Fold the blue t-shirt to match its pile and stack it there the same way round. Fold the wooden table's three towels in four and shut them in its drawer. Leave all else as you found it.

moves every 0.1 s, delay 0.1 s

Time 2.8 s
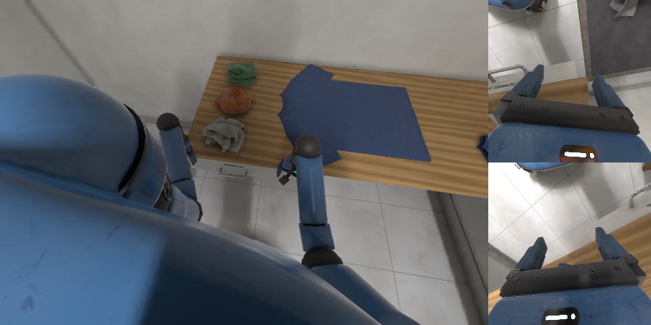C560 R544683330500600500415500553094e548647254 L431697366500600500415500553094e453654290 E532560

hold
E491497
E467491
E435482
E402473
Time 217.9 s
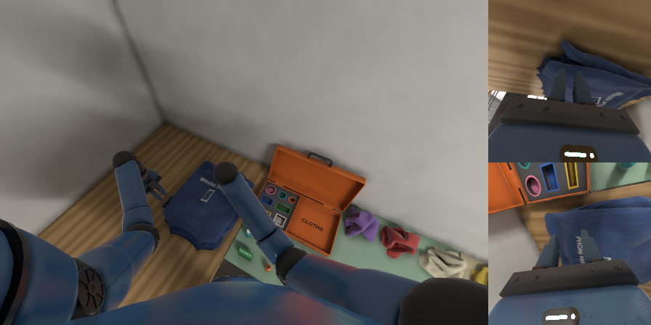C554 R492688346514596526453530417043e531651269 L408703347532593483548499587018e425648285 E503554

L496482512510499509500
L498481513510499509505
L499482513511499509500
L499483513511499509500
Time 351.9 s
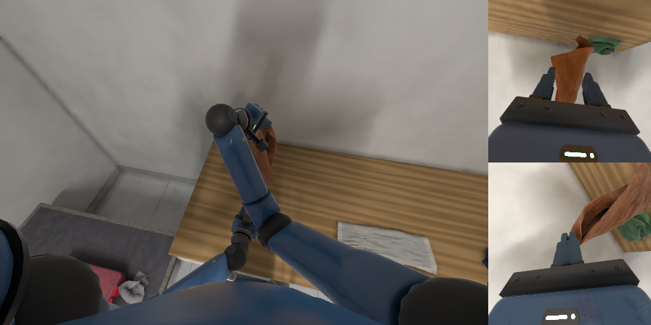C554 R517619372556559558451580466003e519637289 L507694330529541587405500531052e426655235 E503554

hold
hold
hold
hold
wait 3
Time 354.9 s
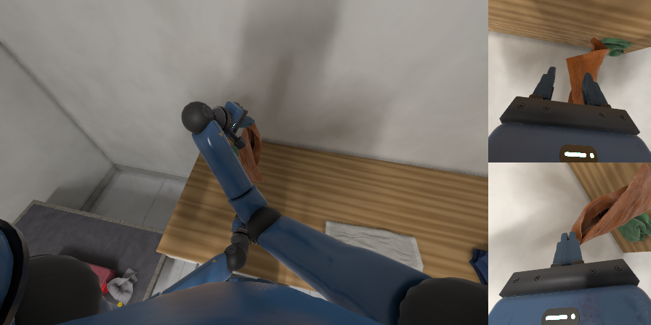C554 R503619375557559558451580466003e511631291 L507694330529541587405500531052e426655234 E503554

R485499502 B499483501
R485499502500501501500 B499483501
R485500502 B499484501
R486500502 B499484502
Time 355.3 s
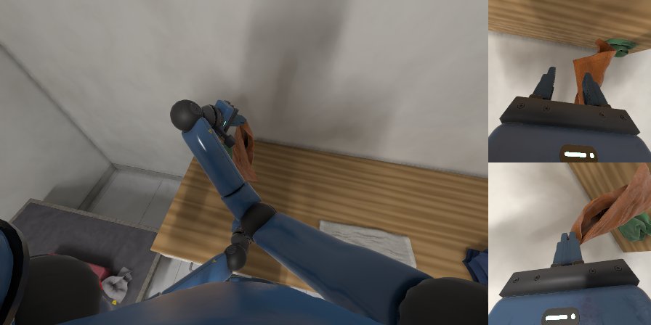C554 R496619376557559557450580467003e507628292 L507694330529541587405500531052e426655235 E503554

R485500502 B498484502
R485499502 B498484501
R486499501 B499485501
R487499501 B499485501
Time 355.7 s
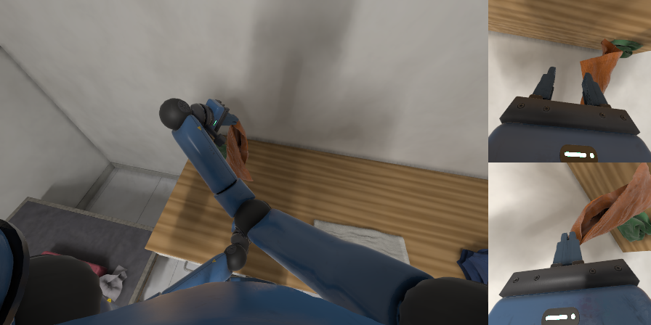C554 R489619377557559557450580467003e503624293 L507694330529541587405500531052e426655234 E503554

R487499502 B499486501
R488500502 B499487501
R489500502 B499488501
R489499502 B499489501
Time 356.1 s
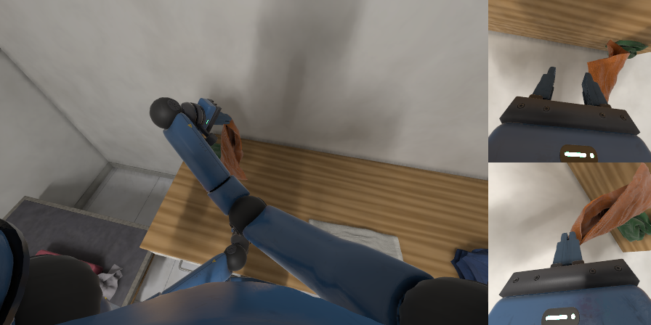C554 R484619378557559557450580467003e500621294 L507694330529541587405500531052e425655235 E503554

R490500501 B499490501
R492499500501501500500 B499491501
R493499500 B499492501
R494500501500500500500 B500493501
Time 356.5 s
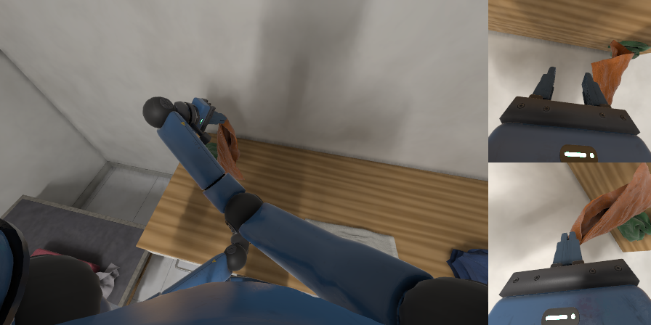C554 R480619378557559557450580467003e498618294 L507694330529541587405500531052e425655235 E503554

R495500501 B500494500
R496500501 B500496500
R497499501 B499497500
R498499500
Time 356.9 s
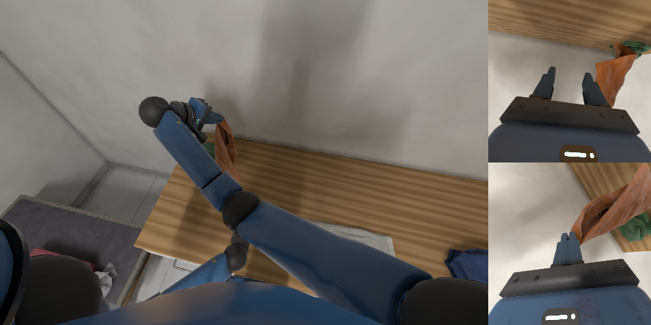C554 R477619379557559557450580467003e496616294 L507694330529541587405500531052e425655235 E503554

hold
hold
hold
hold
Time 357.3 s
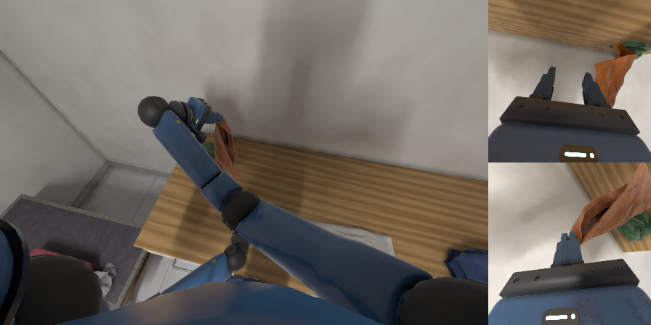C554 R477619379557559557450580467003e496616295 L507694330529541587405500531052e426655235 E503554

hold
hold
hold
hold
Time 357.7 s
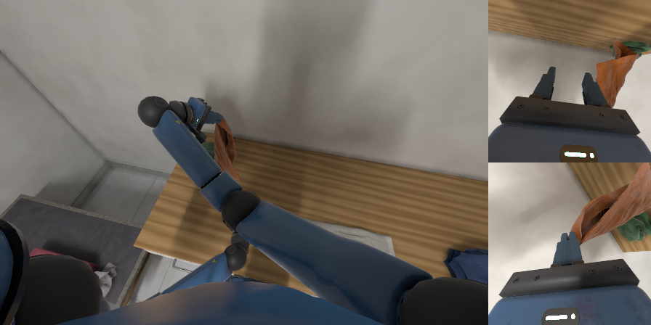C554 R477619379557559557450580467003e496616294 L507694330529541587405500531052e425655234 E503554

hold
hold
hold
L500500503499497500500
L499501507498494500500
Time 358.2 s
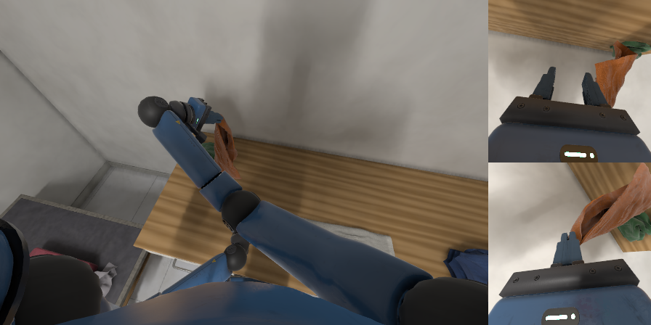C554 R477619379557559557450580467003e496616295 L507694330529541587405500531052e426655235 E503554

L498502511497491501500
L497503515497488501500
L497503517497486501500
L497503518497485501503
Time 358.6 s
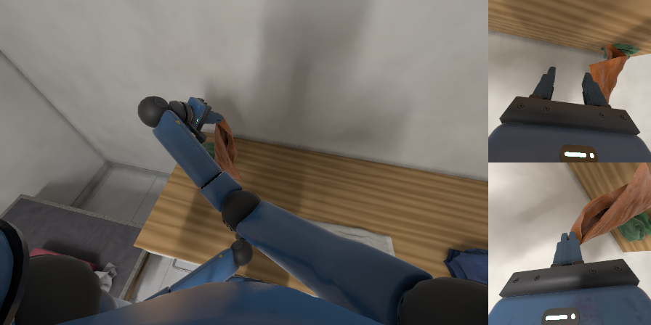C554 R477619379557559557450580467003e496616295 L506695335517544588402500519052e431657239 E503554

L496502518498484501500
L496502517499484501500
L496502517500484501500
L496501517502485502504
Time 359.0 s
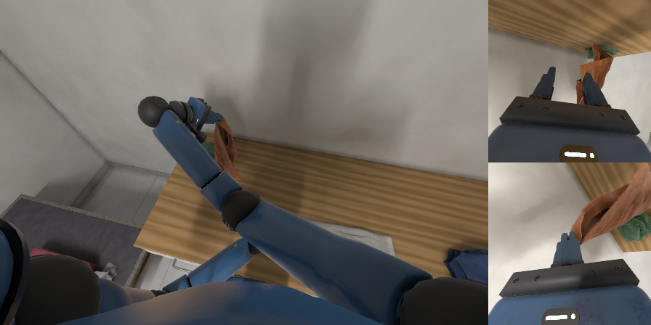C554 R477619379557559557450580467003e496616294 L505697343495547588400499495052e442658246 E503554

L497501517503485502500
L497501517503485501500
L497501517504485501500
L497501517505485502500
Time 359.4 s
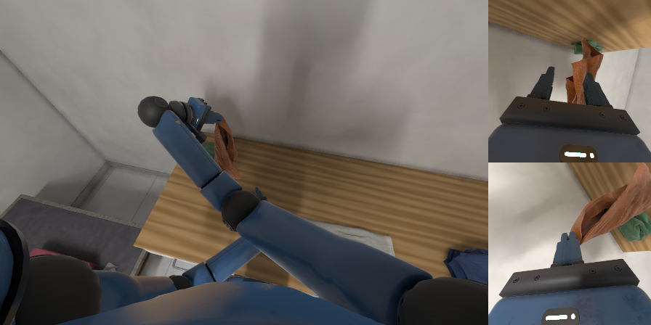C554 R477619379557559557450580467003e496616295 L503697351474543586404498472056e454657254 E503554

L497500516506486502500
L497500514506488501500
L498500511505491501500
L499500507504494501500
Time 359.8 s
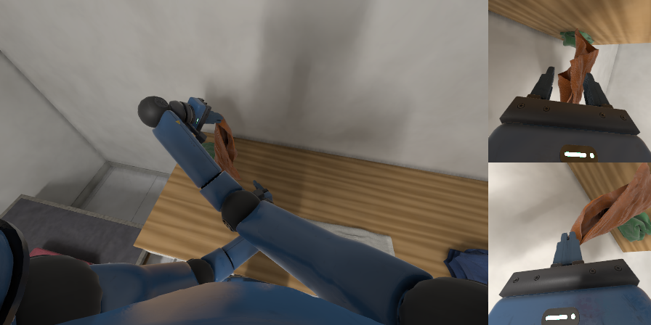C554 R477619379557559557450580467003e496616294 L502698358455535582412499452056e467654264 E503554

L499500503
L500499501501499500500
L500499500
hold
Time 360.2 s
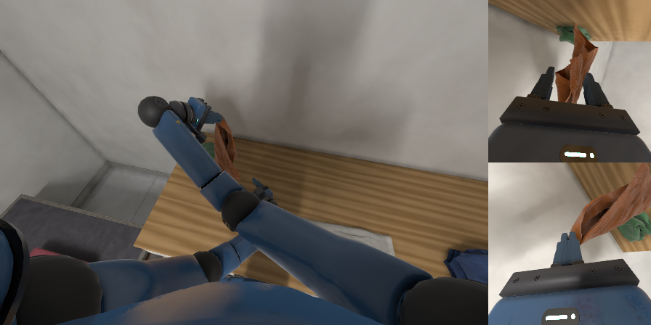C554 R477619379557559557450580467003e496616294 L501698360450531581415500447056e471652267 E503554

hold
L498502503
L494503507
L489505511
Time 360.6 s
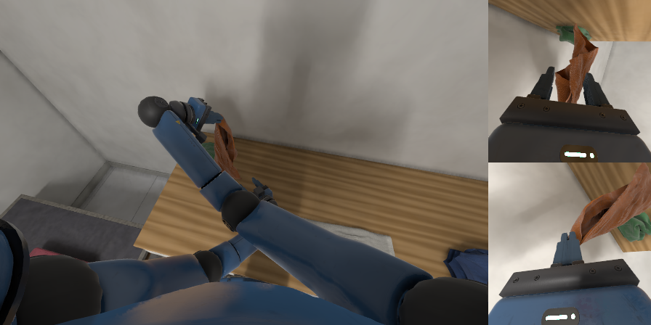C554 R477619379557559557450580467003e496616295 L500698361450531581415500447056e471652268 E503554

L486507515500500500496
L485508517
L485507518500500500487
L486507518
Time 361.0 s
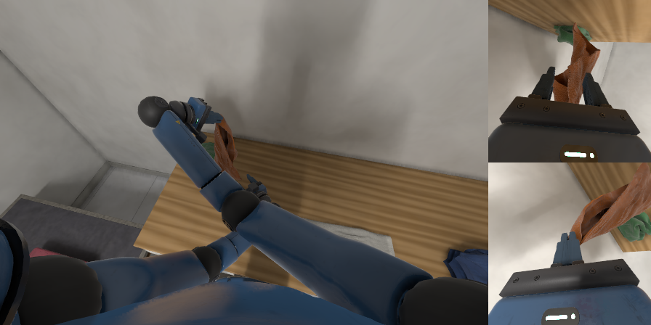C554 R477619379557559557450580467003e496616294 L494701368450531581415500447047e470651270 E503554

L488507517500500500494
L490505513
L493504509
L497502504
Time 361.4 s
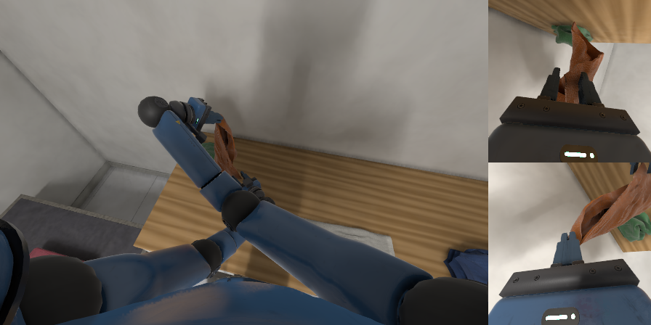C554 R477619379557559557450580467003e496616294 L489704374450531581415500447037e470650275 E503554

hold
hold
L500499500500500500490
L500499500500500500490
L500500500500500500490
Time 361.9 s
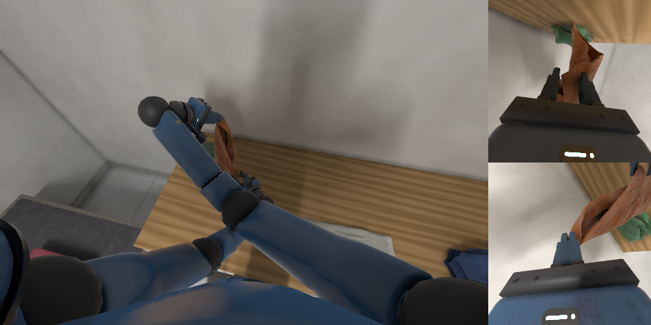C554 R477619379557559557450580467003e496616295 L489705375450531581415500447037e470650276 E503554

L500500500500500500490
L500500500500500500490
L500499499500500500490
L500499499500500500491
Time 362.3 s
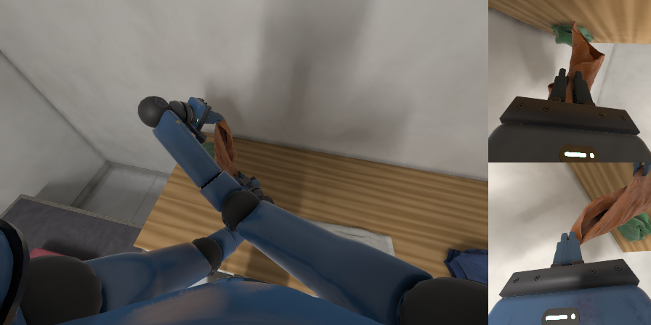C554 R477619379557559557450580467003e496616294 L489705375450531581415500447017e470649276 E503554

L500500500500500500494
L500500500
hold
hold
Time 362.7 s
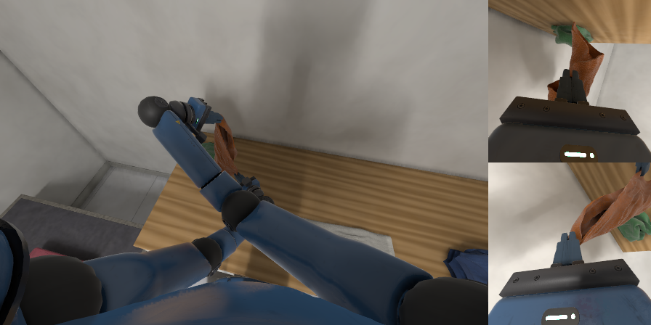C554 R477619379557559557450580467003e496616295 L489705375450531581415500447004e470650276 E503554

hold
hold
hold
hold
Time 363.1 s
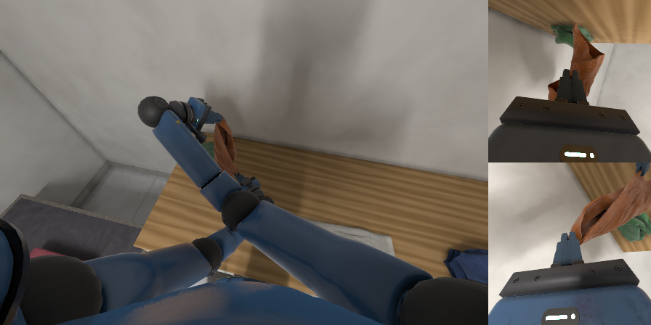C554 R477619379557559557450580467003e496616294 L489705375450531581415500447004e470650276 E503554

hold
hold
hold
hold
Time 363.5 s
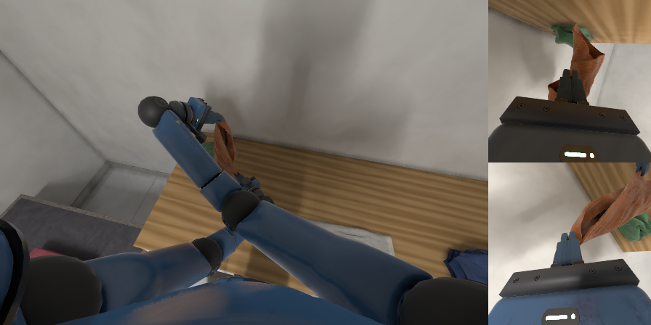C554 R477619379557559557450580467003e496616294 L489705375450531581415500447004e470650276 E503554

hold
hold
hold
hold
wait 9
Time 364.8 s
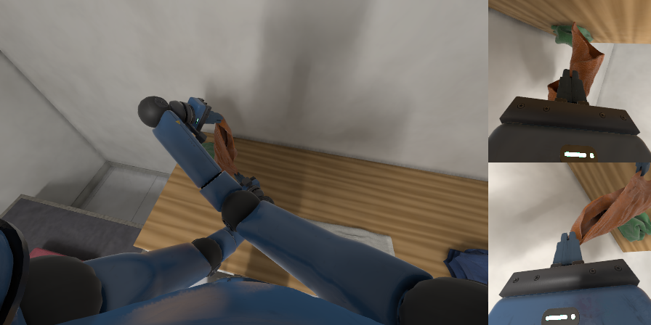C554 R477619379557559557450580467003e496616294 L489705375450531581415500447004e470650276 E503554

hold
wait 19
R503501499500498501500 L499500499497502499500
R506502497499494502500 L498501499495505498500
R509502496499491502500 L496500498493507497500
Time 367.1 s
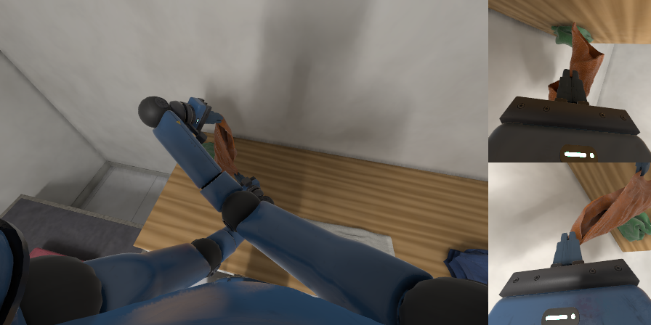C554 R478619379556559557450580466003e497617294 L489705375451533580415500448004e469650275 E503554

R512503495499490502500 L496500497491509496500
R513504493499489502500 L495499497491511496500
R514504493500488502500 L495499497491512496500
R516504494500488502500 L494498496491513497500
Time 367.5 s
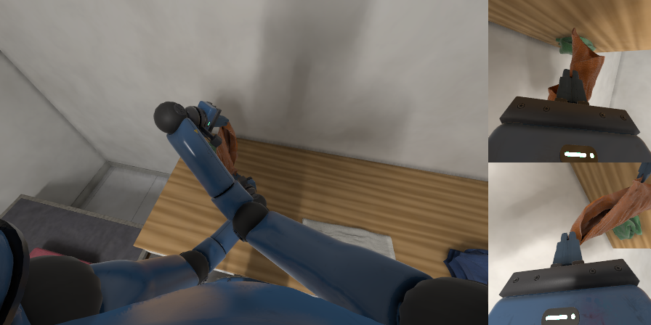C554 R482621377545562564453577457003e503626291 L487705374464546581408499460004e460654267 E503554

R516504493500488502500 L494497496492513497500
R516504492500489501500 L495497496492513498500
R516504492500491500500 L495496496493513500500
R516504492500491500500 L495495496494513501500
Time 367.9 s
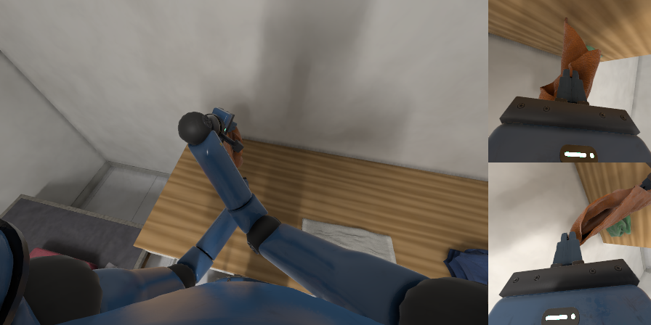C554 R489623374531563571460576449003e512636285 L484704373482558580402499479004e452657260 E503554

R517504492500492500500 L494495497495513501500
R518504492499493500500 L494495496495513502500
R518504491499494500500 L494494496496513504500
R519505490499495499500 L493493496496513504500
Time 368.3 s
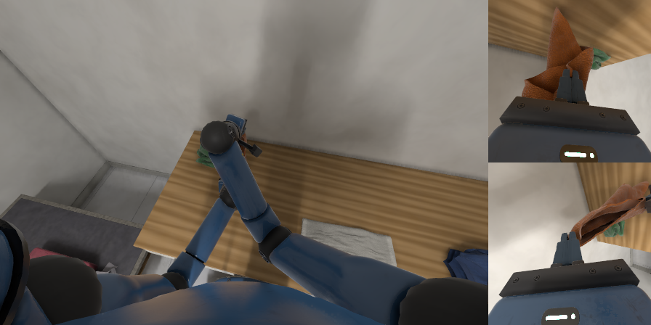C554 R497624370521564574466576445003e520642281 L482702371497564577400496499004e448658255 E503554

R519504490499495499500 L493492496496514504500
R519504490498495499500 L492491496496514505500
R520504489498495499500 L492490496496514505500
R520504489498495500500 L493490496496514505500
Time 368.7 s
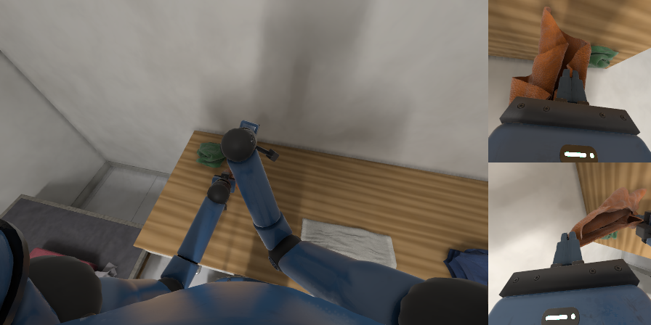C554 R505626366516565575472575441003e527647277 L479698369508569572402490520004e446658252 E503554

R520504489498495500500 L493489495497515506500
R520504489498496500500 L493488495498515507500
R520505489498497500500 L493488495498514507500
R520505489497497500500 L494488495498514506500
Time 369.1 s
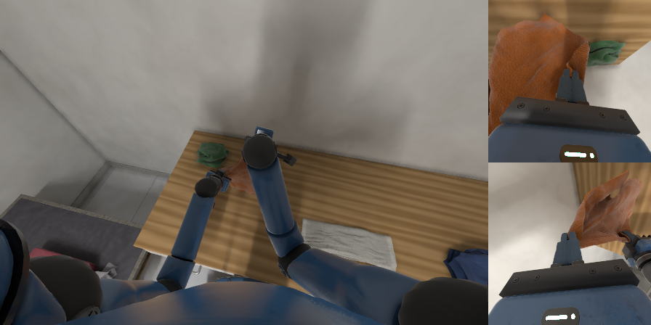C554 R514628361511567574476574437003e533650273 L476693367517573566410484541004e445658251 E503554

R519505489497497500500 L495487496498514507500
R519505489498498500500 L496487496499514507500
R518506490498498501500 L497487496500514507500
R518507490498499501500 L498487495501513508500
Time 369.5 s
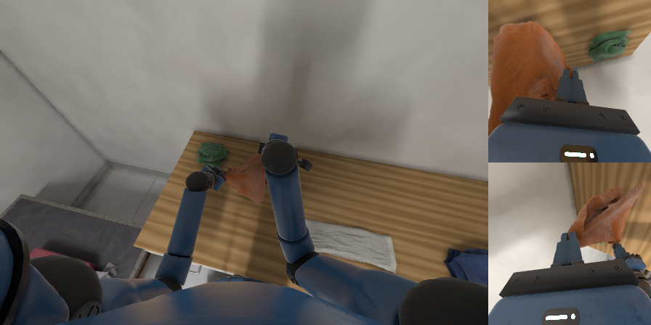C554 R522631356507569572479571433003e539653269 L473688365523577560423476560004e445658253 E503554

R518507490498499501500 L499486495501513508500
R517508489497499502500 L499486495501513508500
R517509490497500502500 L500486495501513508500
R517510491497500501500 L500485495501513508500
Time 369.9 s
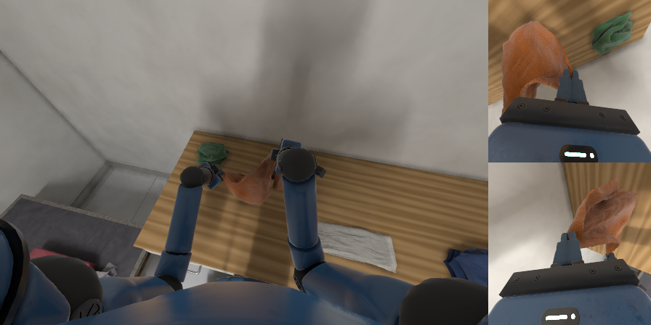C554 R530634351504572569478568430003e544655264 L473682363525579556440467573004e445658254 E503554

R517511490497499501500 L499485496501512508500
R516511490497499502500 L499484496502512507500
R516512490497500502500 L500484496502513507500
R516513490496500501500 L500483495502513508500
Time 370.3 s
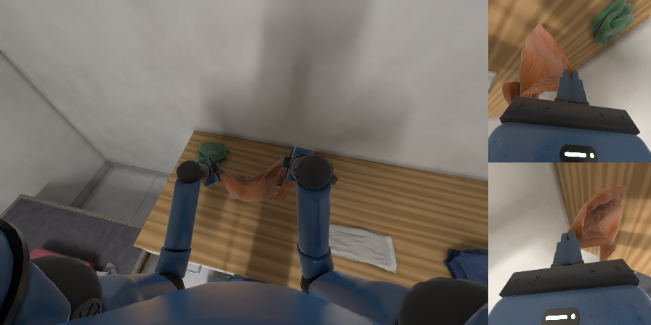C554 R537639347502575566477565427003e548656258 L472675361527580553460459582004e445658256 E503554

R516513490496499501500 L500483495502513508500
R516514490496499501500 L501483496502513507500
R516515491496500501500 L501482496502513507500
R515515491496500502500 L501482496502513507500
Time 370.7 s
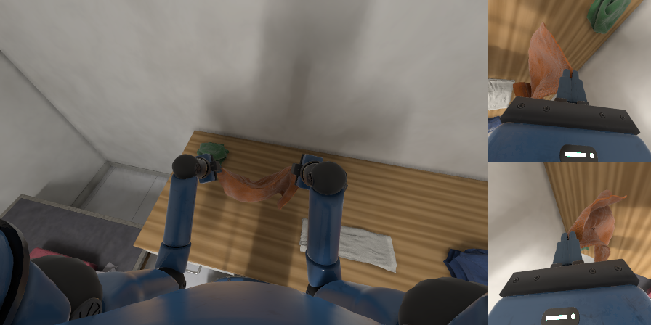C554 R545645343500578562477560424003e551657252 L473668359528582550482453586004e446657260 E503554

R515515491496500502500 L501482496502513507500
R514515491496500501500 L501483496502512507500
R512514492496500500500 L502483496503511507500
R509511493497500500500 L502486497502509505500
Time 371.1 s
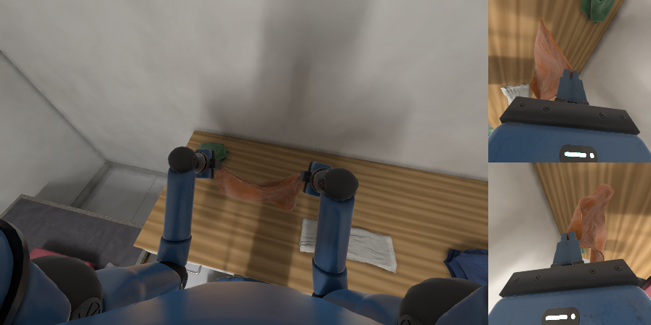C554 R551652339497582557475555420003e552658247 L473660357528583548504449586004e447656264 E503554

R507508495498500501500 L501490498501506503500
R504505497 L500495499501503502500
R501501499499499500500
hold
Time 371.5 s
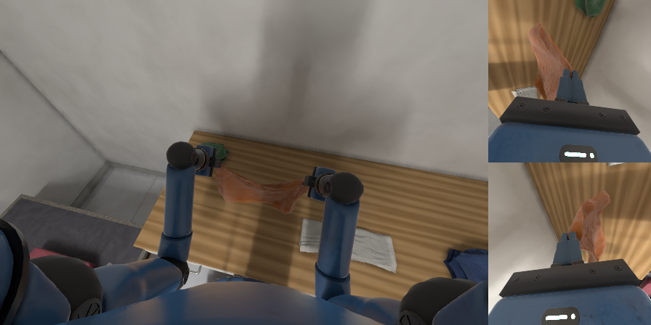C554 R554656337497584555475552419003e552658244 L473656357528584547516448584004e447656267 E503554

hold
R500500500
hold
hold
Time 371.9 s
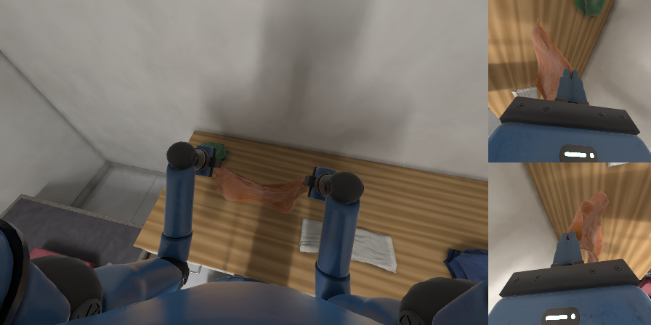C554 R554656337496584554476552418003e552658244 L474656356528584547516448584004e447656267 E503554

hold
hold
hold
hold
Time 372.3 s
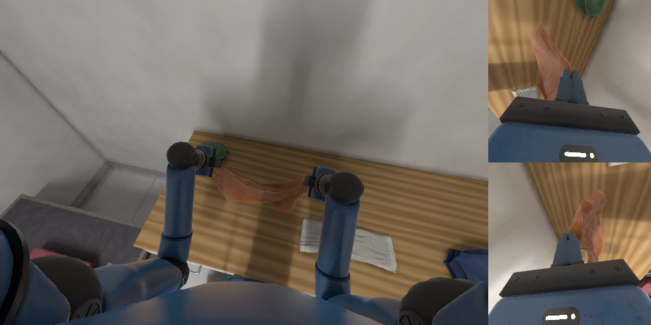C554 R554656337496584554476552418003e552658244 L473656356528584547516448584004e447656267 E503554

hold
hold
hold
hold
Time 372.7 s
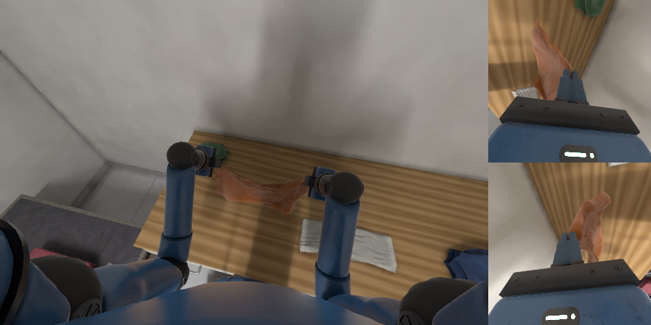C554 R554656337496584554476552418003e552658244 L473656356528584547516448584004e447656267 E503554

B496503495
B488509485
L499499499 B477517472
B469523463
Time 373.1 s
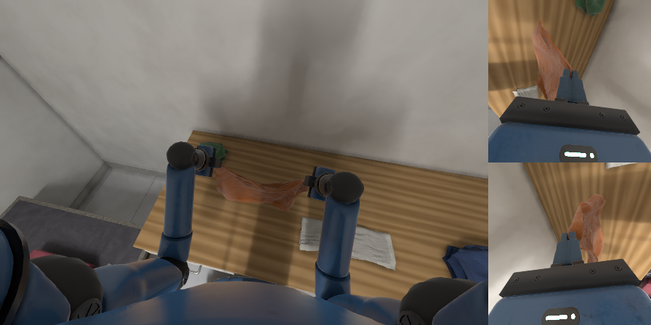C555 R554656336496584554476552418003e551658242 L473656356528584547516448584004e446656265 E503554

B466526459
B467525460
B472521466
B481514477
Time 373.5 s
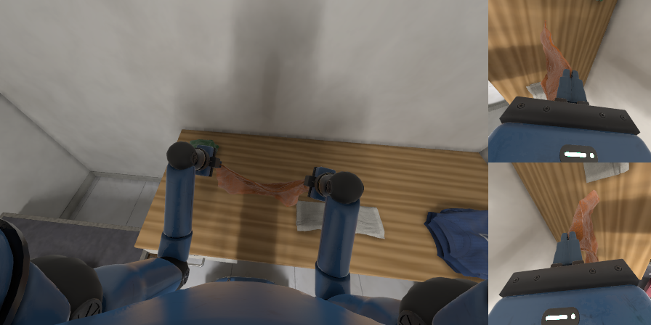C554 R554655337496584555476552418003e552658246 L474655357528584547516447584004e448656269 E503554

B493506489
hold
hold
hold
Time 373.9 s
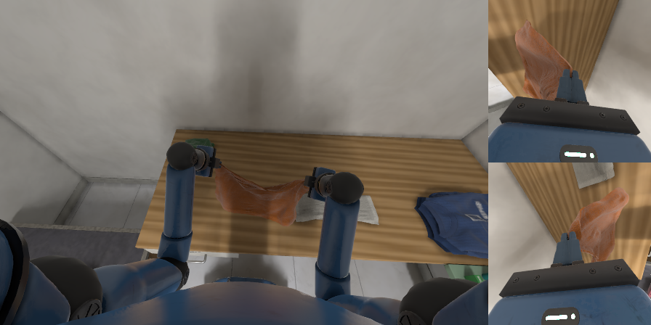C554 R555655337497584555476552418003e553658245 L474656357528584547516447584004e448656268 E503554

hold
hold
hold
R499499499500501500500
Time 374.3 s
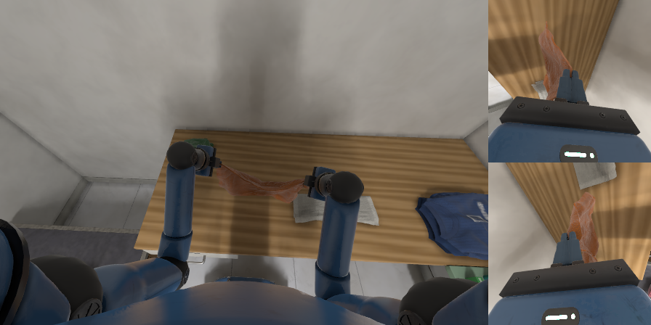C554 R554656337496584554476552418003e552658244 L473656357528584547516448584004e447656267 E503554

R501501502
hold
R501500501
hold
